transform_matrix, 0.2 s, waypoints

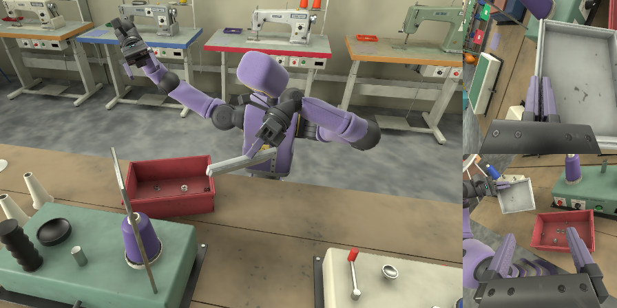R 224 -368 365, 71 59 -39, 53 -81 -25, 68. L 412 -28 254, 74 -47 -48, -63 -25 -73, 3. Camera 963 34 683, -78 -15 -61, -19 98 0
right matrix: 0.459 0.534 0.710 0.224 0.032 -0.809 0.587 -0.368 0.888 -0.247 -0.388 0.365; gripper: 0.068
left matrix: -0.223 -0.635 0.740 0.412 -0.846 -0.251 -0.471 -0.028 0.484 -0.731 -0.481 0.254; gripper: 0.003

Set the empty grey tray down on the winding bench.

right matrix: 0.458 0.534 0.711 0.224 0.033 -0.809 0.587 -0.368 0.888 -0.245 -0.389 0.365
left matrix: -0.002 -0.645 0.764 0.421 -0.813 -0.443 -0.377 0.001 0.582 -0.622 -0.524 0.238; gripper: 0.000
